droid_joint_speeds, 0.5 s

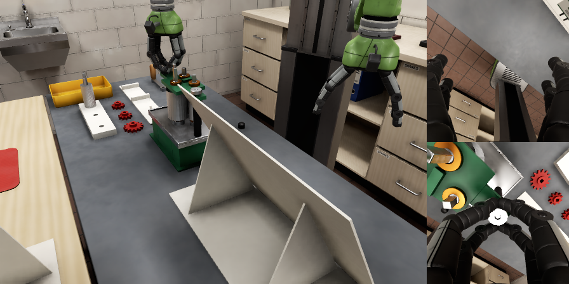R joints -4 -13 97 22 132 132 -159, 518 -162 1061, 0 0 -100, 42 -91 0, 0, tips 19 -5 146, 18 6 146, -18 6 146, -18 -6 147. L joints 20 -18 76 59 107 163 -165, 456 337 1059, 0 0 -100, 32 -95 0, 126, tips 18 74 147, 18 -74 147, -18 -74 147, -18 74 147. Torso joints 832. Base. Camera 1089 503 1345, -64 -56 -52, -65 76 -1

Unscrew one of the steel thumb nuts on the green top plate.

[0.00, 0.01, -0.03, 0.06, -0.05, 0.07, -0.04, 0.88, 0.000, -0.033, 0.007, 0.000, 0.039, 0.010, 0.000, 0.035, 0.010, 0.000, -0.041, 0.009, 0.00, -0.01, 0.04, -0.03, -0.01, 0.02, -0.02, 0.00, 0.000, 0.000, 0.000, 0.000, 0.000, 0.000, 0.000, 0.000, 0.000, 0.000, 0.000, 0.000, -0.007, 0.000, 0.000, 0.000]
